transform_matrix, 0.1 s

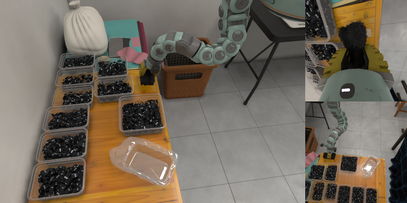R 552 -35 84, 31 -19 -93, -95 -5 -31, 32. Camera 625 690 773, -8 -62 -78, -99 13 0
matrix: -0.007 -0.951 0.310 0.552 -0.980 -0.054 -0.189 -0.035 0.196 -0.306 -0.932 0.084; gripper: 0.032

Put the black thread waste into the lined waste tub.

matrix: -0.007 -0.952 0.306 0.552 -0.980 -0.054 -0.190 -0.034 0.198 -0.301 -0.933 0.107; gripper: 0.028
